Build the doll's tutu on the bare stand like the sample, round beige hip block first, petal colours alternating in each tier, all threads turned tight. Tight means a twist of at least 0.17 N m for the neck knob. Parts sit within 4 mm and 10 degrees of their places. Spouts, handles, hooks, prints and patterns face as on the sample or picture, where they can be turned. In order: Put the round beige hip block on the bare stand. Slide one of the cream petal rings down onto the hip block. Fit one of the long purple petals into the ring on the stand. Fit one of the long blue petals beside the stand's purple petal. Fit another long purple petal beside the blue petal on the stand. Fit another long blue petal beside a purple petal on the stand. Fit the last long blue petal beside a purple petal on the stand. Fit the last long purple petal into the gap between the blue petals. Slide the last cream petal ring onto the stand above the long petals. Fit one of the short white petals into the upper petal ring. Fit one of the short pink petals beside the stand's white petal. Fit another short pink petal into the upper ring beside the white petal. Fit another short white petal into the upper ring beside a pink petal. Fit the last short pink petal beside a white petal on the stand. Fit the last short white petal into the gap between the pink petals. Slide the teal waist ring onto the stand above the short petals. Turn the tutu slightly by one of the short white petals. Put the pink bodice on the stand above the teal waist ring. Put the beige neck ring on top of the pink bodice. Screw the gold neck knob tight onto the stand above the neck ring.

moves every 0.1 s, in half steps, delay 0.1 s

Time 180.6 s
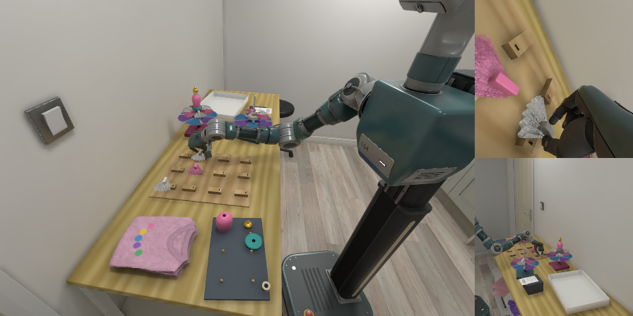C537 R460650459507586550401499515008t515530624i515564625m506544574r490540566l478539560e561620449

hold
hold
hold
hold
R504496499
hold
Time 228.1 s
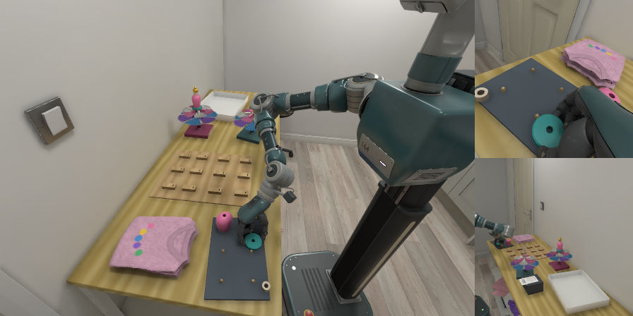C537 R516653345510594466404500473031t515514624i516577625m506544570r490540562l479539556e531587448

R503442529t500517497i500484497m500500497r500500497l500500498
R505432563t501512498i500488498m500500497l500500498e525442568
R503438595t501509499i501491499m500500497r500501497l500501498e550434592
R503450613t501507499i501492499m500500497l500501498e574434607
R504458621t500511499i501489499m500501498e598436612
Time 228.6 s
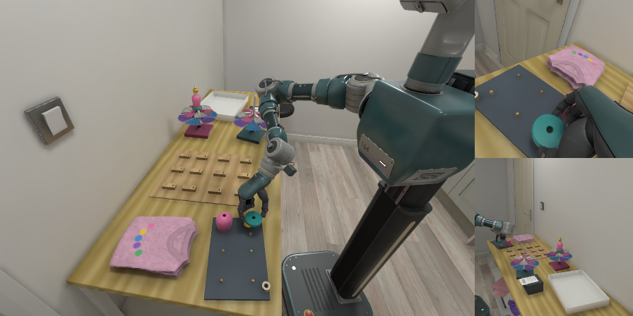C537 R516638363509594466404500473033t515513624i515579625m506544565r491541558l479540553e540573466

R504460621501500502500t501517498i502484498r499501499l500501499
R504460621t501522497i502479496
R504460621m500500499r499501499l500501499
R503458623r500501499
R501458624t501519497i502481497
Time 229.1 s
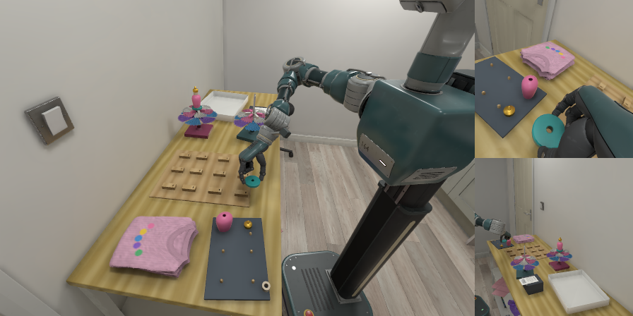C537 R517628392509594466404500473032t515514624i515578625m506545563r490542557l478541552e566562486

R501458624t501518497i502482497r500501499
R504460621503504500500t501517497i502483497
R508460619502524499500t501516498e630502504
R513460616500544500500i502484498
R520462613500558500500
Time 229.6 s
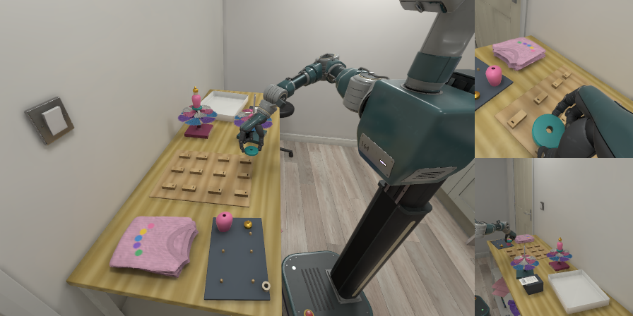C537 R518618424505594465401500485032t515514624i515578625m506545563r490543556l478541551e601558493

R525464609502564499500t501517498
R528464607500568497500t501518497i501483497e600510476
R530464606502568499500e588514473
R532464605502568499500e574512473
R531462603500568500500e558510474
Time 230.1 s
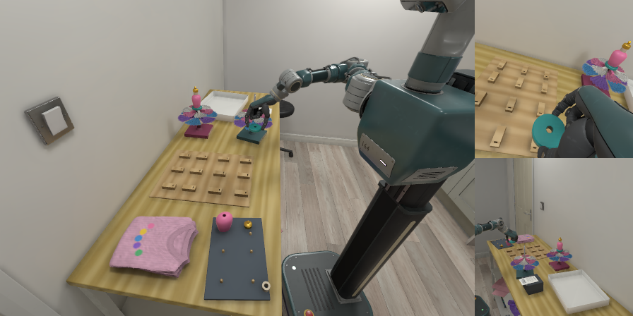C537 R524608453486594468409500541032t515514624i515578625m506545563r490543556l478541551e629561488

R531462603499568498500e544510479
R529464604500568500500t501516498e530508484
R529464604502570499500e511502492
R526464604502570499500e500498500
R526462604499568498500t501516498i502485498e493494505
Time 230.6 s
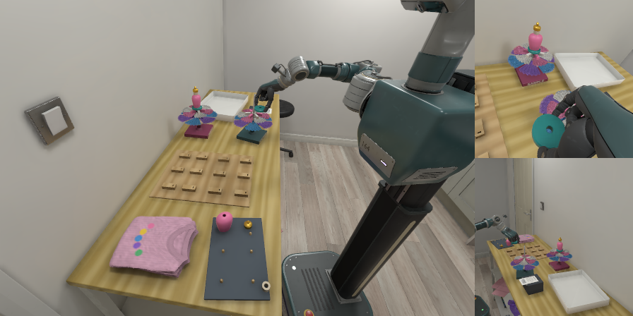C537 R531599481470594482450501586032t515514624i515578625m506545563r490543556l478541551e640563483

R525462602499566498500e487492509
R523466599502558499500e478492510
R515472592502546499500t501517498i502484498
R505484570502528499500i502483497
R495498545
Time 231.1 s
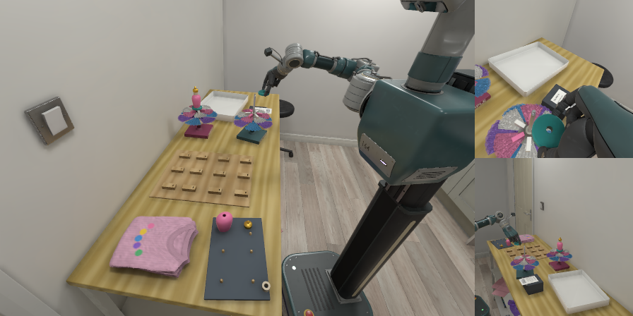C537 R537590508465594498498502600032t515514624i516579626m506545563r490543556l478541551e636561485

R493502522t501519497i501481497
R496500505
hold
Rt501518497i501482497
hold
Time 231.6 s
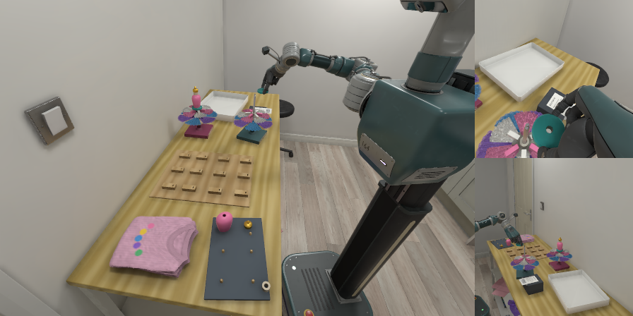C537 R537591511465594499499501600032t515514624i515578626m506545563r490543556l478541551e636561486

Rt501516498i501484498
R498500497i502485498
R497500495t501515498
Rt501514498i502486498
hold
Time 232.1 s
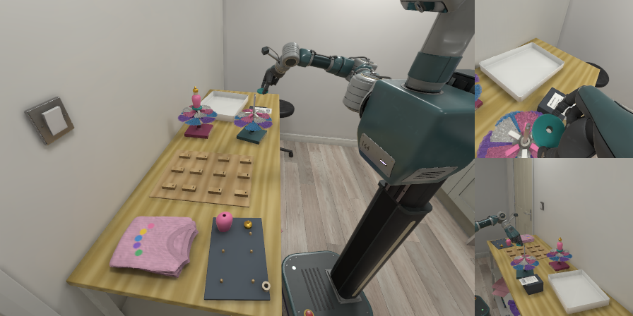C537 R536591511465594499499501600032t515514624i515579626m506545563r490543556l478541551e635561486

hold
R480500499498500501500t501515498i502485498
R463500499497500502500
R454504500497500502500t501516498i501484498
R461508500498500504500t501517498i501483497
R476506500
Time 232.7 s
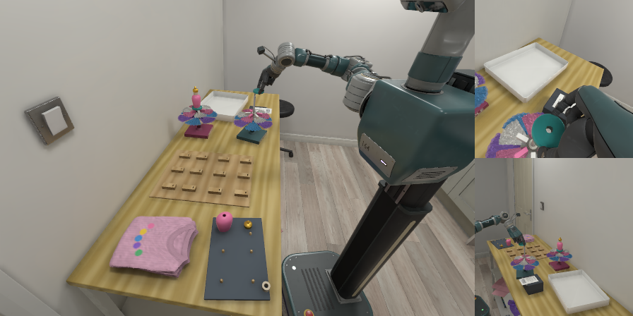C537 R529592512464593497499503600032t515514624i515578626m506545563r490543556l478541551e628560488

hold
Rt501516498i501484498
hold
hold
hold
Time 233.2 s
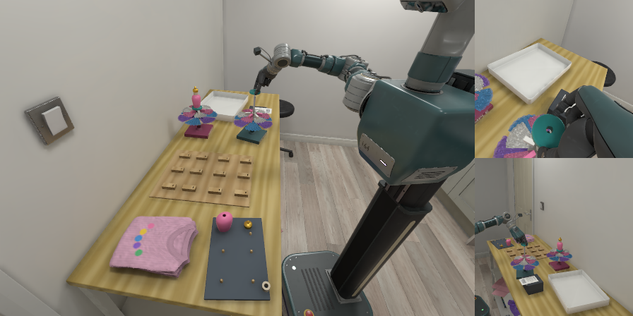C537 R527592512463593497499503600032t515514624i515578626m506545563r490543556l478541551e628560489

R500500497t501514498i502486498
R500504497t501513498i502487498
R500508497
R500510497
R500510497t501517498i501485498
R500510497t501518497i501484497
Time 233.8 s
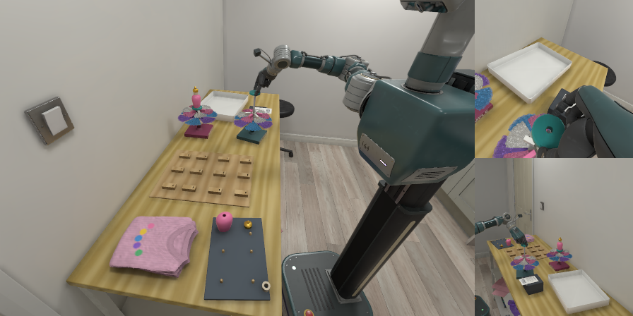C537 R527594512463593497499503600033t515513624i515578626m506545563r490543556l478541551e628560489

R500508497t501519497i501483497
Rt501518497e500508500
Rt501517498i502484497
hold
Rt501516498i502485498
